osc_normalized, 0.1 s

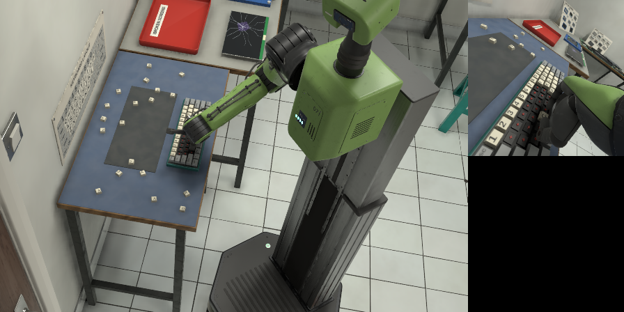R 181 -403 30, 2 -2 -100, -64 -77 1, 9, tips 17 30 106, 18 64 108, 6 43 73, -10 41 64. Base. Camera 824 611 1517, -39 -48 -79, -85 52 10

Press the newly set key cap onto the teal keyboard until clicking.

[0.027, 0.040, 0.000, 0.026, 0.000, 0.000, 0.80, 0.000, 0.000, 0.000, 0.000, 0.000, 0.000, 0.000, 0.004, 0.009, 0.000, 0.000, 0.000, 0.000, 0.000, 0.000]
